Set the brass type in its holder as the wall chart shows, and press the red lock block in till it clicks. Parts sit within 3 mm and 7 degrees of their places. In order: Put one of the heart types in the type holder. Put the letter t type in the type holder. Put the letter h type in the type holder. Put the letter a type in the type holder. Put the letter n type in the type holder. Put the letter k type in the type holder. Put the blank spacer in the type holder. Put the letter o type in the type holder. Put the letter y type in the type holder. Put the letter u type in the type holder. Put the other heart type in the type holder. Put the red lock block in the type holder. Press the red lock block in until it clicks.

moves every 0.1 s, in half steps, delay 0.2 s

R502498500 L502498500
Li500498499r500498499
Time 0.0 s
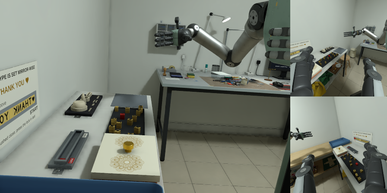C516 R532506516466507406407513535126t500425645i523574647m500574647r477574647e627527584 L582501382444507582583506556126t500576645i523426647m500426647r477426647e687530348

Li500490495r500490495
Li500486493r500486493
Li500480489r500480489
Li500485491r500485491
Li500487491r500487491
Li500491493r500491493
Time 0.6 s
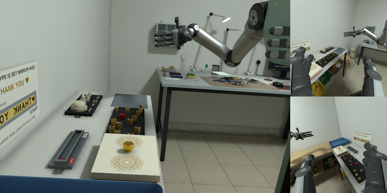C516 R531506516466507406407513535126t500425645i523574647m500574647r477574647e627527584 L582501382444507582583506556126t500576645i523406636m500426647r477406636e687530348

hold
hold
B504500498
B516499494
B531498488
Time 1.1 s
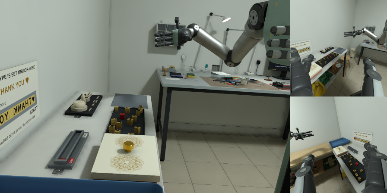C516 R532506516466507406407513535126t500425645i523574647m500574647r477574647e627527584 L581501382444507582583506556126t500576645i523399630m500426647r477399630e686530348

B543497484
L486504500 B552496480
B555496479
B553496479
B547497482
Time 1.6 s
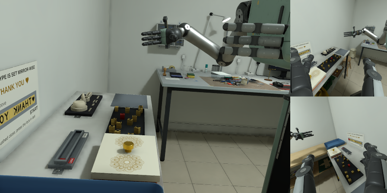C516 R511506523460507409410513541126t500425645i523574647m500574647r477574647e611527584 L552501385449507586586506551126t500576645i523399630m500426647r477399630e655530345

B537497486
B523498491
hold
hold
hold
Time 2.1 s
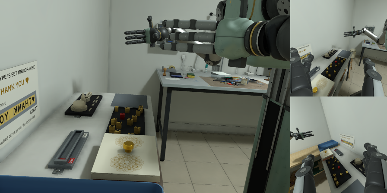C516 R496506528456507411412513545126t500425645i523574647m500574647r477574647e600527585 L531501389453507588588506546126t500576645i523399630m500426647r477399630e633530344

hold
hold
hold
hold
hold
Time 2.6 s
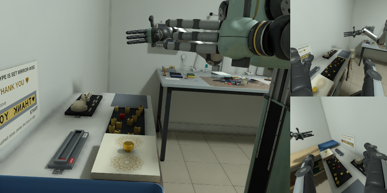C516 R497506528456507411412513545126t500425645i523574647m500574647r477574647e600527585 L532501389453507588588506547126t500576645i523399630m500426647r477399630e633530344

hold
hold
hold
Le483518508
Le467534515
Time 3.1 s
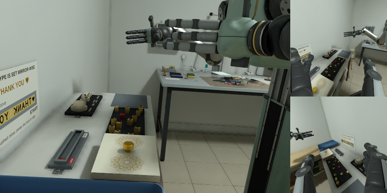C516 R497506528456507411412513545126t500425645i523574647m500574647r477574647e600527585 L532501389453507588588506547126t500576645i523399630m500426647r477399630e633530344

Le460538518
Le460534518
Le457532516
L500500500498500500500t500496500m500504500
L500498502496500502500t500493500m500508500
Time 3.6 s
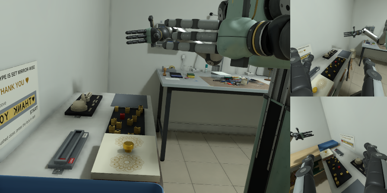C516 R497506528456507411412513545126t500425645i523574647m500574647r477574647e600527585 L532501389453507588588506547126t500576645i523399630m500426647r477399630e623539349

L497498506491502507500t500490500m500510500
L491500509483502514500t500490500m500510500
L483502514474502519500t500491500m500510500
L478502520466504526500t500492500m500510500
L472502525461508530500t500494500m500511500
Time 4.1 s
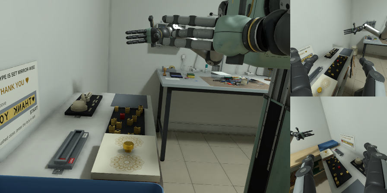C516 R497506528456507411412513545126t500425645i523574647m500574647r477574647e600527585 L530501391453514587588520544105t500563646i523399630m500440647r477399630e619538345

L471504527457510533500t500494499m500511500
L470508525457512533500t500493499m500511500
L470512525457512531500t500493499m500511500
L471516527457514531500t500492500m500512500
L471520527459518530500t500492500m500512500e463442454
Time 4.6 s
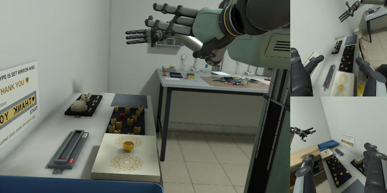C516 R497506528456507411412513545126t500425645i523574647m500574647r477574647e600527585 L521504398455535582579558519080t500553645i523399630m500456647r477399630e608528332

L470524525459520530500t500491500m500512500
L470528525457520529500t500491500m500512500
L471532527458522526500t500491500m500512500
L471536529458526526500t500491500m500506500
L474534525464524522500t500490500m500505500
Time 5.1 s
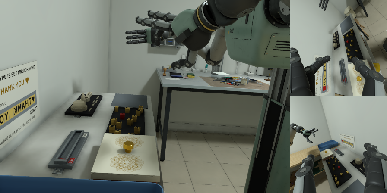C516 R497506528456507411412513545126t500425645i523574647m500574647r477574647e600527585 L512512406458555572560577477051t500542645i523399630m500474647r477399630e596509320

L482526518474518517500t500489500
L485522514479514512500t500488500
L487522513481514512500t500488500e456490502
L483526514479518512500t500492498i500501500m500513496r500501500
L478536520473524515500t500499500i500499499m500501500r500499499
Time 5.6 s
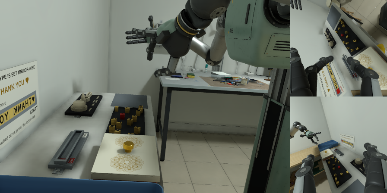C516 R497506528456507411412513545126t500425645i523574647m500574647r477574647e600527585 L505520410460567563541574447031t500528645i523399630m500479647r477399630e585492315

L474542525466528518500t500498500e404546540
L473550527464532518500t500498500i500496496r500496496e402538548
L471554529461534516500
L469558529461536516500t500498500e409524556
L469558527461538514500i500496496r500496496e418496547
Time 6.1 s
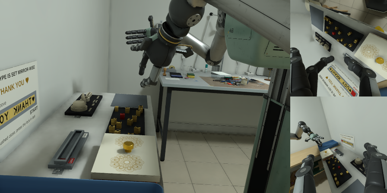C516 R497506528456507411412513545126t500425645i523574647m500574647r477574647e600527585 L498533417466579551512557419025t500523645i523400632m500480647r477400632e560504326

L469558527461540512500i500496496r500496496e422478542
L471556527463540512500e428476544
L473558527465540510500e433480549
L474556525468538505500e439484551
L478552518476532504500e455496547
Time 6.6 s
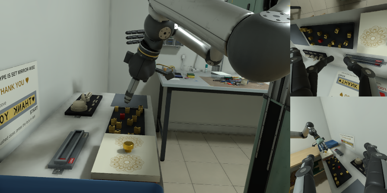C516 R497506528456507411412513545126t500425645i523574647m500574647r477574647e600527585 L489550424472590532473525407024t500522645i523400632m500480647r477400632e540500339

L485548514482522504500e471506535
L495542507490512501500e484502520
L498536502496506500500e494496505
L500530500e500496498
L502524498e502496496
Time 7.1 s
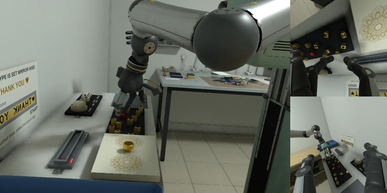C516 R497506528456507411412513545126t500425645i523574647m500574647r477574647e600527585 L485563428476594523455510411024t500522645i523400632m500480647r477400632e532499346

L504518498e502494496
L502510500e500492496
L502504500e498490498
Le498492498
Le496486498
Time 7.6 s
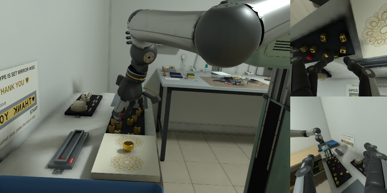C516 R497506528456507411412513545126t500425645i523574647m500574647r477574647e600527585 L484568428476594523455510411024t500522645i523400632m500480647r477400632e532497346

L504500498
hold
hold
hold
hold
hold
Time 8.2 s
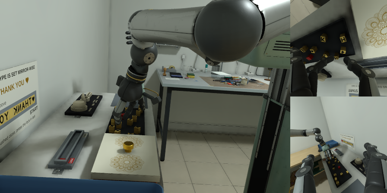C516 R497506528456507411412513545126t500425645i523574647m500574647r477574647e600527585 L485568428476594523455510411024t500522645i523400632m500480647r477400632e532496345

L502498498
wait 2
L498518496
L491536495500498500500
L491534493
L495522490500498500500
L499514492
L500512496
